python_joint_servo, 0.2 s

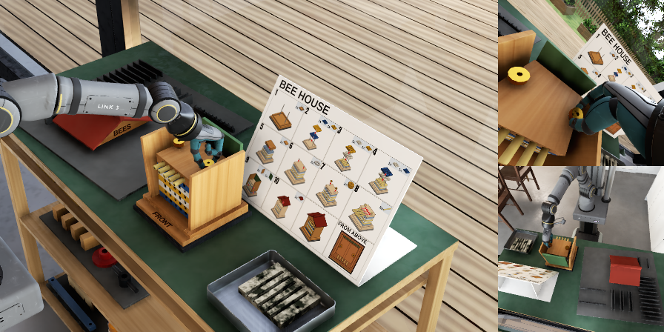R joints 21 22 5 87 5 36 -11, 580 -125 172, -2 1 -100, 99 -15 -2, 9, tips 11 25 104, 14 56 106, 6 38 53. Torso joints 498. Base. Camera -164 -1167 1131, 51 61 -60, 78 -63 1
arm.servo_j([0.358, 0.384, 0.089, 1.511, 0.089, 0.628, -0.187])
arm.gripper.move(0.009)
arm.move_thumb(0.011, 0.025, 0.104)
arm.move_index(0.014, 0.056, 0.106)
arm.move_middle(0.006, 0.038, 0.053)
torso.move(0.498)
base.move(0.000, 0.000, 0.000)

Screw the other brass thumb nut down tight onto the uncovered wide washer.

arm.servo_j([-0.051, 0.409, -0.262, 1.492, -0.324, 0.726, 0.733])
arm.gripper.move(0.000)
arm.move_thumb(0.015, 0.036, 0.101)
arm.move_index(0.015, 0.043, 0.102)
